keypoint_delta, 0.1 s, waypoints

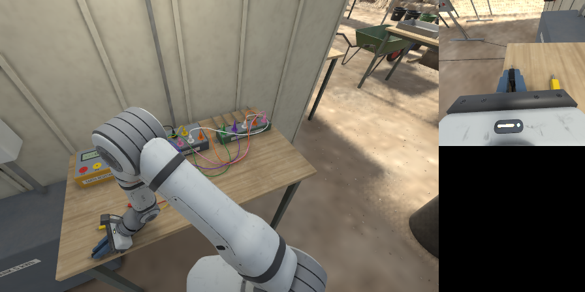R -402 716 198, -74 51 -44, -51 0 86, 12. Base. Camera 732, 0 72 69, 100 0 0

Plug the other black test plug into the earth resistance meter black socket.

R499453500494502511506502490 B500500501
